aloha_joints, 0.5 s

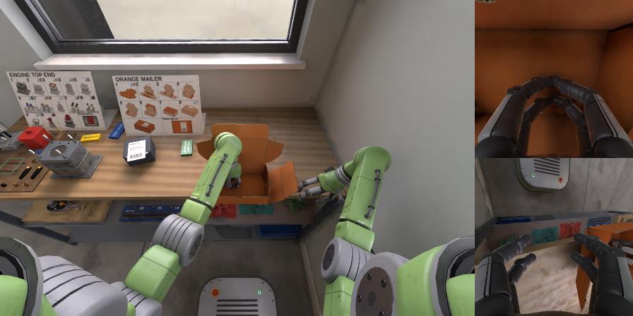R joints 29 -26 88 40 88 -151 -50, 424 -277 920, -1 45 -89, -3 89 45, 67, tips 18 -43 147, 18 40 147, -18 37 147, -18 -40 147. L joints -21 -3 63 41 43 -125 -27, 514 29 866, 2 0 -100, 3 100 0, 0, tips 19 3 145, 18 -6 145, -18 -5 145, -18 4 145. Torso joints 726. Base. Head 0 52. Camera 102 -1 1567, 62 0 -79, 0 -100 0
[-0.370, -0.048, 1.101, 0.712, 0.758, -2.175, -0.468, 0.00, 0.019, 0.003, 0.145, 0.018, -0.006, 0.145, -0.018, -0.005, 0.145, -0.018, 0.004, 0.145, 0.505, -0.455, 1.538, 0.700, 1.538, -2.640, -0.872, 0.53, 0.018, -0.043, 0.147, 0.018, 0.040, 0.147, -0.018, 0.037, 0.147, -0.018, -0.040, 0.147, 0.726, 0.000, 0.000, 0.000, -0.002, 0.906]

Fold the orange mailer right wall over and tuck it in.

[-0.370, -0.053, 1.078, 0.707, 0.740, -2.133, -0.492, 0.00, 0.018, -0.028, 0.123, 0.018, 0.037, 0.109, -0.018, 0.039, 0.108, -0.018, -0.041, 0.107, 0.268, -0.358, 1.588, 0.587, 1.671, -2.667, -0.696, 0.47, 0.018, -0.038, 0.147, 0.018, 0.038, 0.146, -0.018, 0.043, 0.147, -0.018, -0.038, 0.147, 0.724, 0.000, 0.000, 0.000, -0.003, 0.906]
